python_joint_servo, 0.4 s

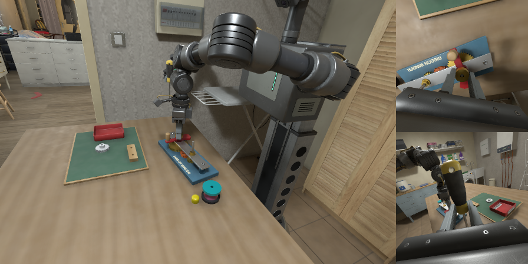R joints 96 79 -122 125 14 19 -105, 479 -250 228, 45 89 -6, 89 -45 -1, 26. L joints 105 4 -109 96 -70 12 162, 497 36 83, 0 0 -100, -34 -94 0, 29. Torso joints 707. Base. Camera 673 699 462, -32 -82 -47, -94 32 8
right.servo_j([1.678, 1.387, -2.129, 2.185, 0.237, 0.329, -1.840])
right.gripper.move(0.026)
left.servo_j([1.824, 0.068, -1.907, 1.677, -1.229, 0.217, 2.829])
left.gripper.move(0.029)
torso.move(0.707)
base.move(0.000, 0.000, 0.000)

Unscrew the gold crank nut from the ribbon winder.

right.gripper.move(0.000)
left.gripper.move(0.044)
